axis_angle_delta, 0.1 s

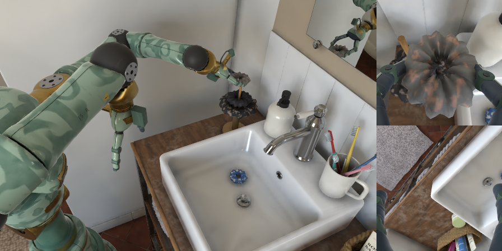R 299 52 392, 0 0 -100, 0 100 0, 83, tips 0 -50 96, 0 49 97. L 399 501 261, 59 54 -60, 66 -75 -2, 46, tips 0 29 96, 0 -27 96. Camera 536 -264 817, -26 66 -70, 93 36 0

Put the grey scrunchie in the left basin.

right position: 0.0 0.0 0.0; rotation: 0.53 -0.78 -0.34 0.1
left position: 0.0 -5.0 -1.8; rotation: -0.40 0.60 -0.69 6.5; gripper: 3.0; thumb: 0.0 -0.7 -0.1; index: 0.0 1.2 -0.2
